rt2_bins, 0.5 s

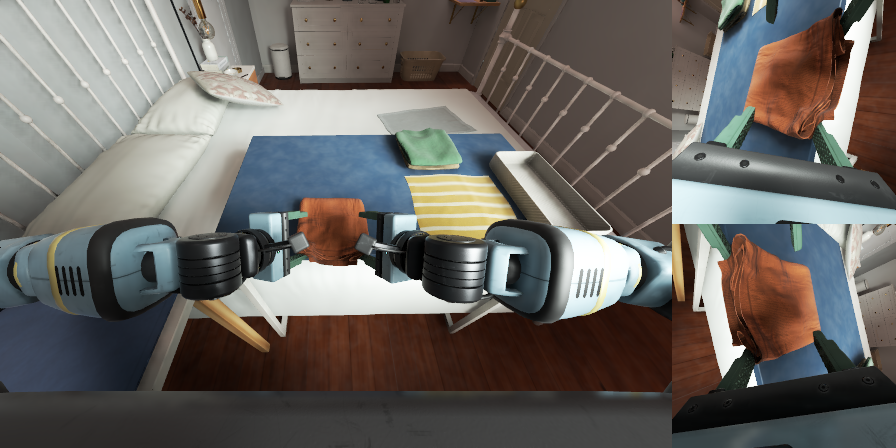R 484 -60 849, 66 41 -62, 69 -1 73, 78. L 486 73 848, 66 -41 -63, -70 -1 -72, 78. Base. Head 0 52. Camera 212 0 1232, 62 0 -78, 0 -100 0

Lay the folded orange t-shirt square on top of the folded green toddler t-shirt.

0 116 126 123 128 129 129 73 116 129 123 128 128 128 74 128 128 128 128 128
